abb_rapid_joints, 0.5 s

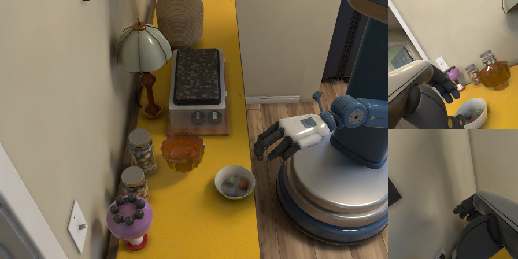R joints -11 142 6 143 -104 89 26, 525 -527 1386, 65 -39 -66, -51 -86 0, 136, tips 21 -15 175, 30 148 177, 6 149 178, -18 150 173, -40 147 146. L joints 3 14 -30 112 -4 -34 23, 700 -9 980, 53 -29 -79, -75 26 -60, 37, tips 21 -38 176, 33 -96 178, 9 -97 178, -14 -57 94, -30 -56 84. Torso joints 563. Camera 1401 445 1972, -45 -51 -73, -72 69 -4
T_ROB_R: MoveAbsJ [-10.9,142.0,6.1,142.6,-104.1,89.1,25.7], vmax, fine, tool0;
T_ROB_R: g_MoveTo 136.3;
T_ROB_R: Set_thumb [21.2,-15.5,175.3];
T_ROB_R: Set_index [29.9,148.4,177.0];
T_ROB_R: Set_middle [5.6,149.1,178.0];
T_ROB_R: Set_ring [-17.8,149.7,172.7];
T_ROB_R: Set_little [-39.9,147.0,145.9];
T_ROB_L: MoveAbsJ [3.3,13.7,-30.1,111.7,-4.2,-34.4,23.0], vmax, fine, tool0;
T_ROB_L: g_MoveTo 37.2;
T_ROB_L: Set_thumb [21.1,-37.8,176.2];
T_ROB_L: Set_index [33.4,-95.8,177.7];
T_ROB_L: Set_middle [9.0,-96.8,177.7];
T_ROB_L: Set_ring [-14.0,-57.2,93.6];
T_ROB_L: Set_little [-30.4,-55.7,84.4];
Set_torso [563.2];

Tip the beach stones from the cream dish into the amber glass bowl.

T_ROB_L: MoveAbsJ [3.3,12.9,-30.9,109.8,-8.3,-32.4,21.0], vmax, fine, tool0;
T_ROB_L: g_MoveTo 39.8;
T_ROB_L: Set_thumb [21.7,-35.6,176.9];
T_ROB_L: Set_index [33.6,-96.5,177.9];
T_ROB_L: Set_middle [8.9,-98.0,177.7];
T_ROB_L: Set_ring [-14.1,-57.3,94.3];
T_ROB_L: Set_little [-30.3,-55.7,85.3];
